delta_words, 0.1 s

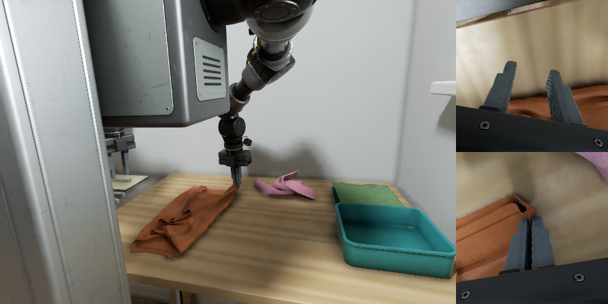R 18 338 916, 5 100 5, 89 -2 -46, 3. L -361 245 801, 0 100 0, 66 0 75, 36. Base. Camera 388, -1 24 97, 100 5 0

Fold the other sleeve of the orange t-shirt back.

R left 8 up 3 away 5 tipaway 1 ccw 3 tipright 1 close 3 L right 0
